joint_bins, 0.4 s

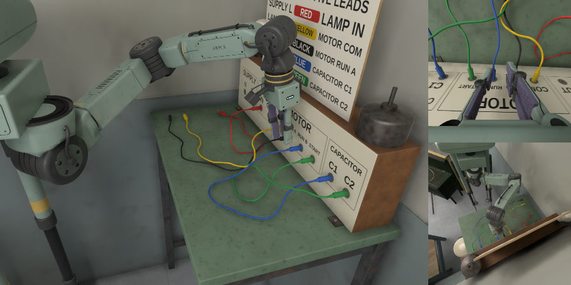R joints -55 107 72 97 -100 -98 -54, 760 39 116, 21 3 -98, -17 99 0, 27. Torso joints 565. Base. Camera 465 -607 504, 15 84 -52, 98 -17 1

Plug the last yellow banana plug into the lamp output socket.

77 132 120 155 121 122 79 57 129 128 128 128
